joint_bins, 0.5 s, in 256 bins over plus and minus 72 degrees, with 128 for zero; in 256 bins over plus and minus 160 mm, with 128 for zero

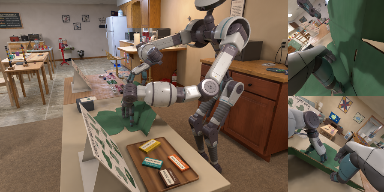R joints 96 29 -85 113 30 -87 84, 711 42 199, 14 0 -99, 99 -2 14, 49, tips 21 24 153, 30 93 155, 6 93 154. L joints 70 23 -35 63 76 -83 -74, 815 150 23, 2 -1 -100, 0 100 -1, 100, tips 21 2 154, 30 -118 154, 6 -118 155. Torso joints 474. Base. Camera 1126 1207 586, -35 -87 -35, -93 38 -2

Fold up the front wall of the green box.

116 130 116 145 104 119 143 99 128 127 129 128 128 128 128 128 128 128 130 129 133 129 126 132 216 128 128 128 128 128 128 128 128 128 128 128 128 128
